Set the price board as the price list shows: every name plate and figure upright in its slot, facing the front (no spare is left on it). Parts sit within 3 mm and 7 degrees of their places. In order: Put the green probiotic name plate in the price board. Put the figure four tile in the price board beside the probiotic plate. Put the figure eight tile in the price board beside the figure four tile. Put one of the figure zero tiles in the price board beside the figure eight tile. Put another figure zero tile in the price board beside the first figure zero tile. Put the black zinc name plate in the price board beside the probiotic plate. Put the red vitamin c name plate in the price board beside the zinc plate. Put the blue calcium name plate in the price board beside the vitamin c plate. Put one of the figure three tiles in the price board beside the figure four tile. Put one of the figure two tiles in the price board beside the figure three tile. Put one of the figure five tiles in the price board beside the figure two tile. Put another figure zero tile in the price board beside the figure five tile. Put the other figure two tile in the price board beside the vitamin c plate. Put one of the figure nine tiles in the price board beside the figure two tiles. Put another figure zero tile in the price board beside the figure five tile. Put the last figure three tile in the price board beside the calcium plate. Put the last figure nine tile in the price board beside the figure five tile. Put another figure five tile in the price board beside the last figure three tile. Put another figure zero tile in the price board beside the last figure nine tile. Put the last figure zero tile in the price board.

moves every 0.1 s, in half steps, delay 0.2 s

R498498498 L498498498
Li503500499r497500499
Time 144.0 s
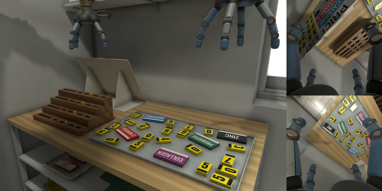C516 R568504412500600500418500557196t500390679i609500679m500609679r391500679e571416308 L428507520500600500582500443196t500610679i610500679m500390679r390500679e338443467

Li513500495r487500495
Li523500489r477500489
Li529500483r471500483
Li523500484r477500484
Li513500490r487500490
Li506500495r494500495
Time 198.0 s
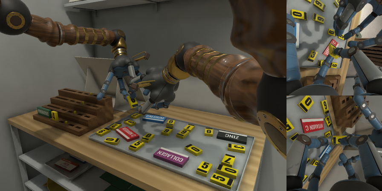C516 R497554428455562564534445577056t500462678i537499678m499537678r463500678e530507278 L483554444523580444546441434008t500513678i631500669m500486679r373500672e399483404

R519494479488504499500 L462494498519504486500
R523498478480510498500 L454496496526506485500
R531502472468518497500 L439496497532508484500
R533504468460524498500 L425496496537510481500
R540510466456532497500 L413496496545514483500
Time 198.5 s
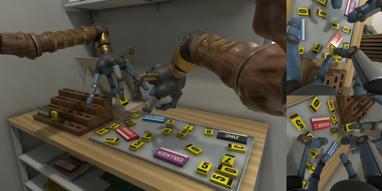C516 R503553422459571558538455581057t500462679i538500679m500538679r462500678e534505277 L472553444532587462536451420008t500513678i621500675m500486679r373500673e380500393

R544516464452540496500 L403498496550518484500
R544520464451546498500 L399500495552524488500
R542522466456550497500 L397502494552528497500
R542526468460554496500e500502539 L398506497550530505500
R541528470462558496500e496504536 L398508497549532510500
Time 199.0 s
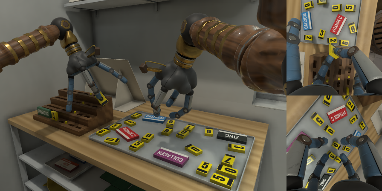C516 R517558411477592532568491573057t500462679i538500679m500538679r461500678e537503286 L446553445543590498514491401008t500513678i621500676m500486679r373500673e361520358

R539528471466562495500e487510532 L400512497545536518500
R534530473473562494500e480512526 L402514500542538525500
R534534473475564493500 L403520502536540532500
R534536475479564492500 L409526503531540537500
R529536478483558492500 L422542510523536536500
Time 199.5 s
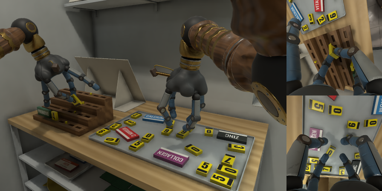C516 R529566403492599511597505526057t500462679i538500679m500538679r461500678e533506292 L419555445535590524479533408008t500513678i621500676m500486679r373500673e363524333

R525536481487550493500e477512511 L439558518516528532500
R518532483493532494500e487508505 L467562520508516520500
R515528487e494504499 L495554515
R508518491500502498500 L502534509502500502500
L502512502
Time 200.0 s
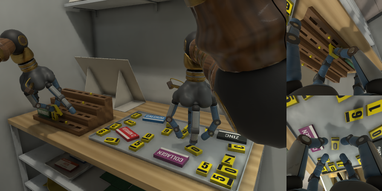C516 R537576397499600500598501482057t500462679i538500679m500538679r461500678e527510293 L403568450520593532448538423008t500513678i621500676m500486679r373500673e363524328

hold
hold
R496510499498500500500 L498508500502500500500
R498522500 L496516499
R498526500 L496512499
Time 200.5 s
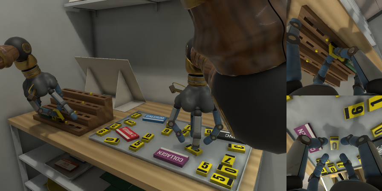C516 R538578397500600500598500482057t500462679i538500679m500538679r461500678e526510293 L404571451519593533448538423008t500513678i621500676m500486679r373500673e363524328

R498526500 L496506501502500500500
R497522497 L494502501503498503500
R498514498t500503500i497500500m500497500r502500501 L497500497505496507500
R500506498500500498500t500509500i491500500m500491500r507500501 L506500493509494514500
R498502498t500508500i492500500m500492500r508500500 L510504490514490519500
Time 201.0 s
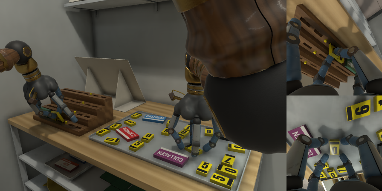C516 R537585397499600499598500482057t500462679i538500679m500538679r461500678e525511294 L403574451518592534448538424008t500513678i621500676m500486679r373500673e364524327

Rt500504499i494500498m500494498r506500498 L508502491511492515500
R498502498t500505497i491499496m500492496r508500496 L501500494
L498500498498500502500
Rm499494497r506501497 L500500502491500504500
Ri494497497r504502498 L505500507484502509500
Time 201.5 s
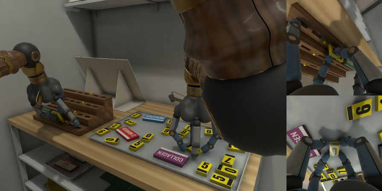C516 R538586397500600500598500482043t500468678i531501678m501531678r468499678e524511294 L404574450505591542448538424008t500513679i621500676m500486679r373500673e365524323

R498498500i494496497m497496498r504503498 L506500511477502511500
R498492500 L507502514475500513500
R498484498e512494503 L507504514474500517500t500496498m500507496r498500499
R498472498 L508506512476500515500t500499499m500502499r499500500
R498466498t500504498i494495498r504504499 L506508509481500510500t500501500m500499500
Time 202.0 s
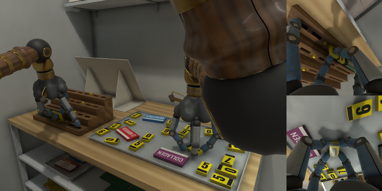C516 R538585397500600500598500482041t500469678i531502678m501530677r469499677e525511293 L406575452496597525444519419007t500513679i621500676m500487679r373500673e362523345

R498476500 L501504504489500506500t500501500m500499500
R498490498i494494497m497497499 Lt500502500m500497500
hold
hold
Lm500497501
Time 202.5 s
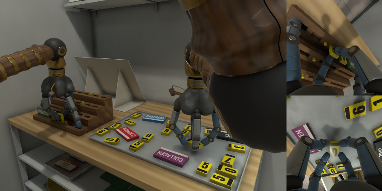C516 R538580397500600500598500482042t500469678i531501678m502530677r469499678e526510293 L407576453488598514444505418011t500516679i621500676m499486678r374500673e361521355

hold
R496496501502498500500 L498498500m501496502
R486480507505490503500m495496498r504504498 L498490500m501495502
R477464513513478507500 L498478498t500503500m501492503
R469460520524460511500e511494476 L505464497m500494502
R464462525532444515500e517492467 L511456498500498498500i512500492m500498500r491500494
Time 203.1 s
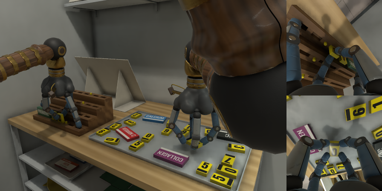C516 R536577398498600503599502488042t500469678i531501677m501530677r468499678e526510292 L407575453488598514444505418014t500517679i621500676m500483679r374500673e361521355

R464468525536436512500e517490467 L525454497500484490500i518500488r486500489
R464474527538436506500e517490469 L540460494498470479500i519500487m500501499r489500492
R464478527538436502500 L554462495494460472500i514500489r492500493
R464480525537434498500 L564464495490454469500i509500493r492500493
R466484525539436492500 L570464497484452470500r493500494e505484542
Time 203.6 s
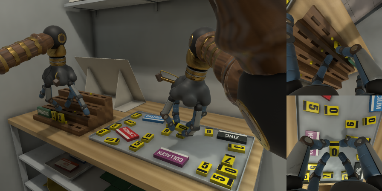C516 R526569407482594527590505543042t500469678i531501677m501530677r468499678e531508283 L415564452497599512458510410020t500519679i639500664m500480679r362500664e362519359

R466486525539436488500 L575468493480452471500i503500498
R466486524540436486500i494494498m494496499r504505498 L579470494474454476500
R467488522541438482500 L585474494472456480500
R469490522541440478500 L587476494466460485500i501500499
R469490522542442476500 L590478492461464490500
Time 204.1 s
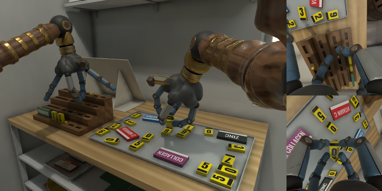C516 R516564414469584544548474584042t500469678i531501678m501530677r468499677e537503278 L436555451518598498504497400020t500520679i645500659m500480679r354500658e367515371

R469490522542442474500 L591478493458468495500i502500498
R471492522541444472500e533476509 L591482493457472499500
R473492521539448470500 L590486492458478503500
R473494519539450470500 L586488492458482507500
R473494519537454469500 L576490490461488508500i503500497
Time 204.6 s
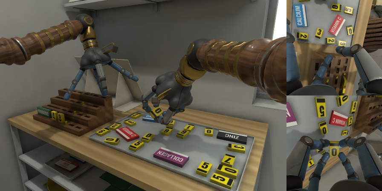C516 R508562421461574555490437577042t500469678i531501678m501530678r468499677e545497279 L462550448526592470534462414020t500520679i644500659m500480679r354500658e383502390

R474494517535456469500 L561494491467492509500
R474492517538456467500 L551498490474496509500
R472492518540454464500 L545498489480498506500
R471494520541454460500 L535500487489498502500
R471494520542454458500 L523500489
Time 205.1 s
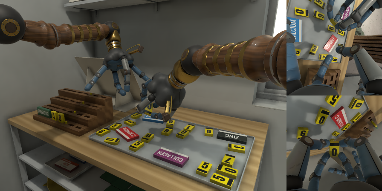C516 R501561427456566562442427536042t500469678i531501678m501530678r468499677e551492284 L481549445521580443545441433020t500520679i644500660m500480679r354500658e403481404

R469492520534460464500 L510500492500498500500
R469492522521476478500
R473494519511490488500
R486496509505496495500
hold
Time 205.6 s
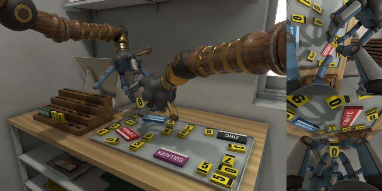C516 R493559434454560565417444493042t500469678i531501678m501530678r468499677e554488292 L486549444521578441547439436020t500520679i644500660m500480679r354500658e406478404

R498498498 L499498496
hold
L497502493500500498500
L501514488503500497500
L504522482503498497500
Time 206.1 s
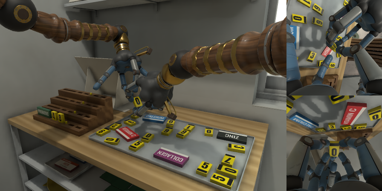C516 R493559434454560565417445491042t500469678i531501678m501530678r468499677e554488292 L486549443522578441547439436020t500520679i644500660m500480679r354500658e406478404

L508520481
L505518485
L504512491
L502506492t500495500i502500498m500505500
L499502494
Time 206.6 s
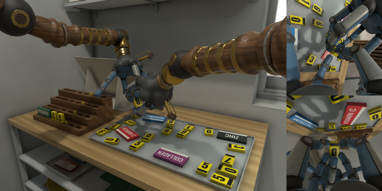C516 R493559434454560565417445491042t500469678i531501678m501530678r468499677e554488292 L489555440523578442546439436020t500520679i644500660m500480679r354500658e406481401

Rt500502499i497496499m497497499r502503499 L497500495t500495500m500505500
R496496499t500501500i499500500m499500500r500501500 L497496497t500497500i503500497m500506500
R496494499t500499500i501500500m500501500r499500500 Lt500500499m500505500
Rt500498500i502500500m500502500r498500500 L497496497t500498499m500502499
R498496498t500498500i502499500m499503500r497501500 Lt500495497i502500498m500506496r502500502
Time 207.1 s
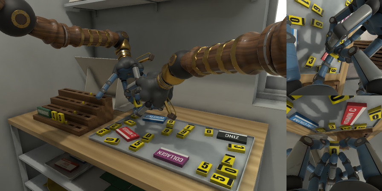C516 R493559434454560565417445491043t500468678i532502678m501531678r468498678e554488292 L489556439523578442546439436010t500515679i642500661m500486680r354500658e406482401

Rt500498500 Lt500492496i497500502m500508494r507500506
R501496494t500497500i503499500m499503500r497501500 L496498499i494500505r507500506
R508488483m500502500r499500500 L493502503i493500505m500509495r508500506
R514482474t500498500i503499500m500503500 L484500509502502498500t500494497i495500504r508500506
R514480474t500498500m500503500r499501500 L466492517507502495500i496500503r508500506
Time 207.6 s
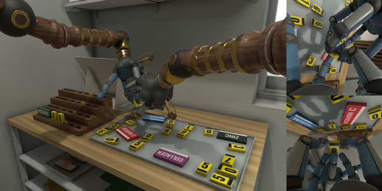C516 R493558434454560565417445491050t500465678i535502678m501534678r464499678e555487290 L489556439523578442546439436008t500514678i635500667m500486678r360500663e406481401

R513482478i502499501m499503501r498501501 L455488517512504492500i494500504r508500505
R518486483497498497500 L454490506521510488500i497500502r508500505e445550480
R523488487497498495500t500499501 L458492497528512485500r507500505
R525490487497498493500 L460494494528512485500i499500501r508500505
R536494485494494489500 L457494493530516486500i498500501r505500502
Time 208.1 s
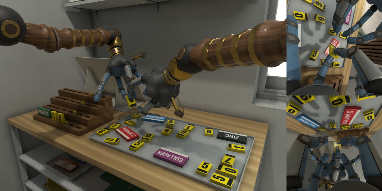C516 R499554428454561564416446491056t500462678i538500679m500538679r462500678e559482285 L480554443526583452538445426008t500513678i629500671m500486679r372500671e393494395

R553500491486490479500 L445494490538520486500i499500501r499500499
R568504496482486472500 L437494491542522484500r500500499
R576510500478482467500 L427496488548528486500i499500500r504500502
R585518504475480464500 L415498486554532487500i500500499r505500502
R589522507473480464500 L408502482555534493500i499500500r505500502
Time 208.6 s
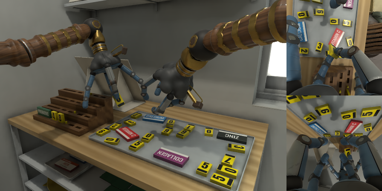C516 R514555425462575553408461489057t500462679i538500679m500538679r462500678e569468294 L466553442533592478517472406008t500513678i628500672m500486679r377500674e375511376

R588524509471478463500 L404504482553536499500i495500502r504500501
R588530511471476465500 L404506482552538507500i493500504r503500501
R587534512468476467500e490450614 L401510483550536515500
R585540514468476469500e477462618 L399516487544536522500i494500503
R579544513469476471500 L396524488537536528500
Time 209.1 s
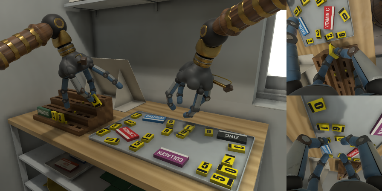C516 R537562426479594528404486476057t500462679i538500679m500538679r462500678e573454313 L444553440535593511486517403008t500513678i623500674m500486679r384500677e365522349

R565544510474480476500 L407544496529532529500
R552540507481486482500 L423564506519526527500
R535534501488492489500 L454568513510514519500
R519526498 L489558514504504509500
R507514497 L502536509
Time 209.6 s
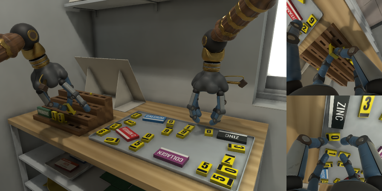C516 R559575429499600500409499459057t500462679i538500679m500538679r462500678e563451339 L417564439521592532449538423008t500513678i617500677m500486679r385500677e363524323

hold
R498498498
L498500500
R497498497
R487500493499500504500 L498508502498500500500
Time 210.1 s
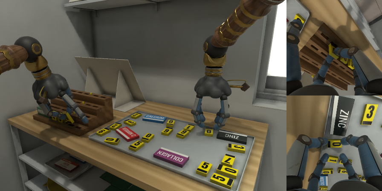C516 R561577429500600499409499458057t500462679i538500679m500538679r462500678e563453340 L417571441519593533448538424008t500513678i617500677m500486679r385500677e363524324

R476500489496498511500 L496514501496500499500
R468504485492498517500 L494512501
R465508482492498517500 L494506501
R471512484495498513500e488516508 L496502501
R482516490498500510500 L496500499503498505500
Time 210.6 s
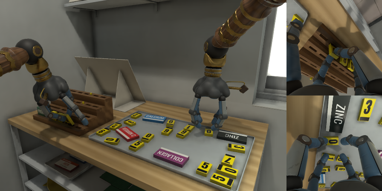C516 R555579427491599495410490458057t500462679i538500679m500538679r462500678e561456339 L417573442519593531448536423008t500513678i617500677m500486679r385500677e363524325

R491512496 L503502495508494512500
R495506497 L510504490514490519500
Rt500499500 L508502491513492517500
R497502497 L504500493
R490502498 L499500496498500502500
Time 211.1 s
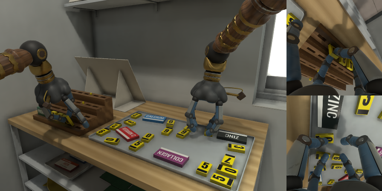C516 R552581425485599494411484458056t500463679i538500679m500538679r462500678e560458340 L418574441508592538448536423008t500513678i617500677m500486679r385500677e363524323

R484500499t500497501 L500500500493502503500
R480500500 L503500507486502507500
R480502500 L506500511479500512500
R484502499t500498501 L507502514474500515500
L507504514472500517500t500495498i499500500m500508496
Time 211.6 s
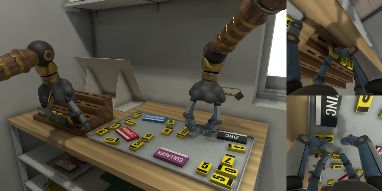C516 R550581425485599494411484458057t500462678i538500679m500538679r462500678e560458340 L419575441503595532446528421008t500514679i617500677m500487679r385500677e364524332

R495492497 L508506512476500515500t500498499m500503498
R497480497 L506508509481500512500t500501500i501500500m500499500
R511472504501498494500 L501504506488500508500t500501500i501500500m500499500
R528474512507500485500t500501500 Lt500502499m500497500
R534486515510500480500e506476509 Lt500501499
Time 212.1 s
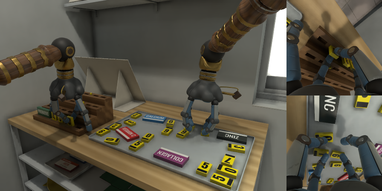C516 R548580425485599494411484457059t500460679i538500679m500538679r462500678e561457339 L420577444490599513444505417008t500515679i616500677m500487678r385500677e366521351

R534500513508500479500 L498502500498500498500
R520502510505500487500 Lm500496502
R507500504503500495500 L498500500m500495502
Lm500494503
hold
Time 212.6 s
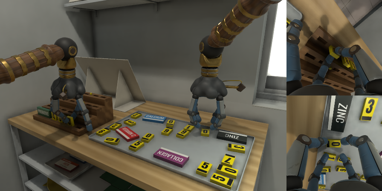C516 R557578429500600500410500457058t500461679i538500679m500538679r462500678e563452340 L420577444489599511444503417010t500517679i617500677m500487677r385500677e366521353

Lm500493503
R497508497 L498492500m500492504
R495520497 L498480500t500501500m500490504
R495528497 L504466501t500502500m500490503
R496526499500500500500 L511454498500496498500m500496500
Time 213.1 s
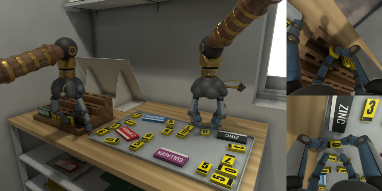C516 R557579429500600501410501457058t500461679i538500679m500538679r462500678e562453340 L420575444489599511444503417015t500517678i617500677m500483679r385500677e366521353

R496522499 L523450499499482487500t500502500i514500492m500501498r486500493
R497514497500500500500t500502500i498500500m500498500r501500500 L535454501497466477500i520500488m500503498r483500491
R498508498t500508500i494500500m500493500r506500500 L546458504494456472500i522500486m500503499r479500488
Rt500511500m500489500r510500500 L557462502488452471500i516500489r482500488
R496502499t500506500i494500500m500495500r506500500 L563464503483450472500i509500492r488500490
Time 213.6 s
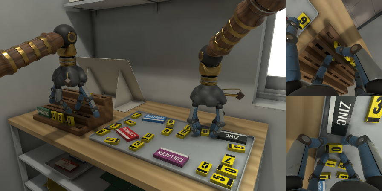C516 R557586429500600500410500457055t500462679i537500679m500537679r463500679e560457341 L427564444499600509460508409021t500520678i632500668m500479679r371500670e368519357

Rt500501499i497500499r501500499 L569468504477450473500i505500496r493500494
Rt500504497i492500496m500495497r505499497 L573470505472452478500i505500496r495500496
Rt500507496i489500495m501491495r509499495 L576472506467454483500i503500497e529470567
Ri491501496m501492496r509498496 L581474505462458488500i503500497
Ri494503498 L583476503456462495500
